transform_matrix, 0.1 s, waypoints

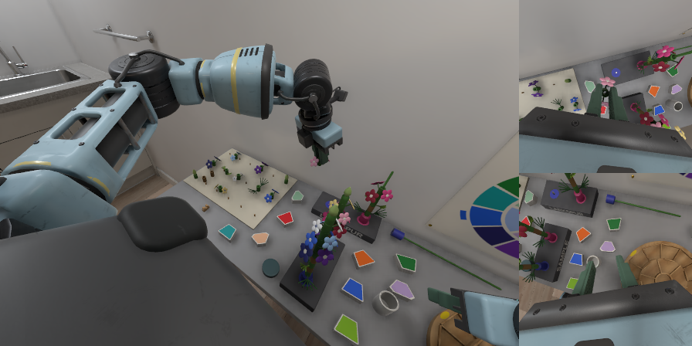R 474 -100 148, 41 28 -87, 56 -83 0, 38. L 590 233 203, 33 -12 -93, -34 -94 0, 13. Base. Head 44 42. Camera 177 58 523, 53 52 -67, 70 -71 0
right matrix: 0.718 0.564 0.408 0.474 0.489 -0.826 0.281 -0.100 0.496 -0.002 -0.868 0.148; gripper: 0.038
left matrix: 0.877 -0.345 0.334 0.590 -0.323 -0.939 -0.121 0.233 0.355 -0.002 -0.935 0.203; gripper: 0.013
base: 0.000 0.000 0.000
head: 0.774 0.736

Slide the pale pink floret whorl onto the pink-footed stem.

right matrix: 0.718 0.564 0.408 0.474 0.489 -0.826 0.282 -0.100 0.495 -0.003 -0.869 0.147
left matrix: 0.809 -0.500 0.310 0.617 -0.467 -0.866 -0.179 0.145 0.358 0.000 -0.934 0.248; gripper: 0.000
base: 0.000 0.000 0.001
head: 0.770 0.735
